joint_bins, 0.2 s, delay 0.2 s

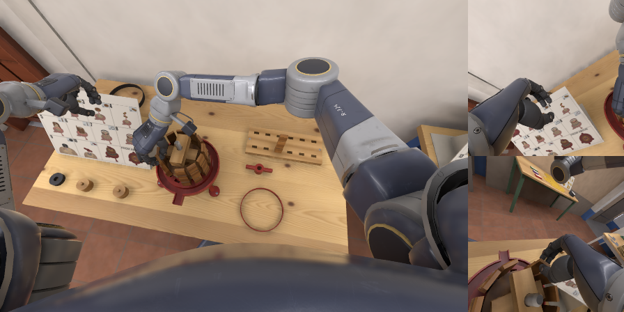R joints -10 73 -93 57 117 -60 -68, 366 200 233, -7 4 -100, -55 83 7, 5, tips 16 39 123, 23 59 125, 6 58 124, -10 43 56, -22 42 51. L joints 83 48 -64 111 57 -76 -4, 474 341 358, 17 -4 -98, -96 20 -18, 18, tips 15 -30 125, 24 -63 126, 6 -63 126, -10 -41 66, -22 -39 60. Torso joints 755. Base. Head -5 65. Camera 95 -3 794, 42 -4 -91, -9 -100 0

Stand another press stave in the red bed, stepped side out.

128 127 128 126 128 128 127 0 128 128 128 128 128 128 128 128 128 128 128 128 128 128 128 128 128 128 128 128 128 128 48 128 128 128 128 128 128 128 128 128 128 128 128 128 128 128 128 128 128 128 128 128
